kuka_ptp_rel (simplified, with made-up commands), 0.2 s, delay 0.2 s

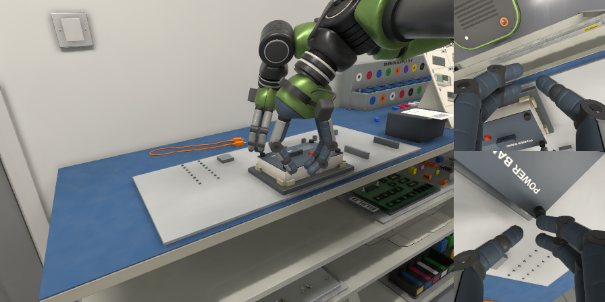R joints -52 22 70 -24 -82 -82, 431 224 73, -9 34 -93, -75 59 29, 13, tips 0 -15 146, 12 16 144, -12 14 146. L joints -11 -41 133 -39 -82 -103, 232 262 104, 0 1 -100, 44 90 1, 14, tips 0 16 145, 12 -15 147, -12 -15 146. Torso joints 740. Base. Camera -104 566 308, 84 -41 -36, -46 -89 -7

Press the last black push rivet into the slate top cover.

R: PTP_REL {A1 -0.05, A2 -0.19, A3 2.42, A4 0.13, A5 -2.01, A6 -0.90}
R: GRIP(12.5)
L: PTP_REL {A1 -0.12, A2 -0.06, A3 0.04, A4 -0.04, A5 -0.04, A6 0.12}
L: GRIP(13.7)
